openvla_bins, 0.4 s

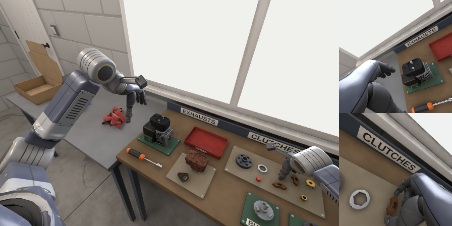R 470 244 652, 1 79 61, 66 -46 59, 31, tips 15 14 124, 15 76 125, 6 44 71, -10 40 63, -22 40 57. L -122 -10 586, 0 79 61, -34 57 -75, 96, tips 15 12 123, 21 -106 124, 4 -106 125, -13 -107 122, -28 -104 102. Base. Camera 1474, 0 -79 -61

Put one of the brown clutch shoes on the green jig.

102 116 82 128 144 140 42 128 128 128 128 128 128 128 128 127 128 129 127 128 128 128 128 128 128 128 128 128 255 128 128 128 128 128 128 128 128 128 128 128 128 128 128 128 128 128 128
